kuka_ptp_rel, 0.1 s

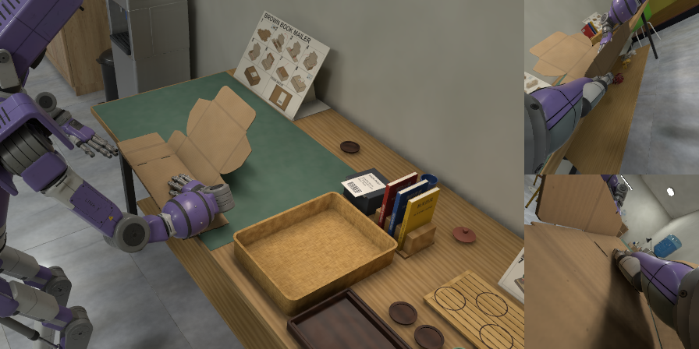R joints 55 21 -18 66 85 -83 -101, 508 -106 758, 14 37 -92, -19 92 34, 28, tips 48 106 75, 27 144 96, 4 153 101, -17 145 97. L joints -4 29 22 127 70 -72 -51, 313 255 797, 9 -10 -99, -63 77 -13, 30, tips 55 -104 74, 27 -145 95, 4 -153 101, -17 -142 102. Torso joints 422. Base. Camera -90 -1296 1894, 47 64 -60, 82 -57 4

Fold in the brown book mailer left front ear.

R: GRIP(26.9)
L: PTP_REL {A1 3.31, A2 1.97, A3 -1.68, A4 -1.56, A5 0.71, A6 -1.48, A7 0.82}
